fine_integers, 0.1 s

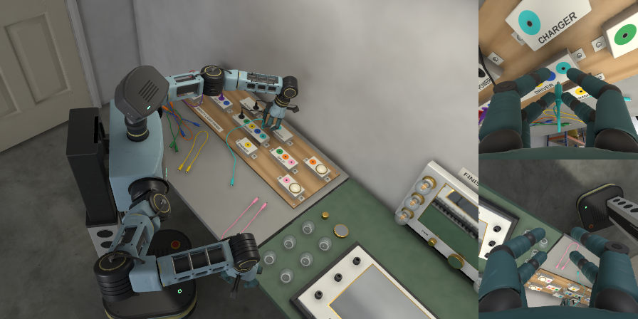R 310 -440 303, 5 12 -99, -92 40 0, 31, tips 19 -24 131, 19 24 131, -19 24 131, -19 -24 131. L 571 298 102, -27 2 -96, -8 -100 0, 19, tips 19 18 131, 19 -17 131, -19 -11 129, -19 12 129. Base. Camera 136 -934 1500, 16 60 -79, 98 -17 7
31000,-44020,30295,-16570,25344,1157,3126,1852,-2360,13068,1857,2386,13104,-1857,2371,13090,-1857,-2403,13062,57070,29820,10208,-31050,1181,4232,1910,1851,1802,13120,1857,-1728,13086,-1857,-1076,12898,-1857,1159,12926,0,0,0

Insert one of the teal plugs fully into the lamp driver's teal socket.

30962,-44000,30313,-16563,25340,1174,3139,1851,-2365,13065,1857,2441,13089,-1857,2397,13044,-1857,-2412,13057,57238,29703,9651,-30916,1281,4332,1892,1851,1798,13201,1857,-1712,13107,-1857,559,12127,-1857,-503,12151,10,0,-2
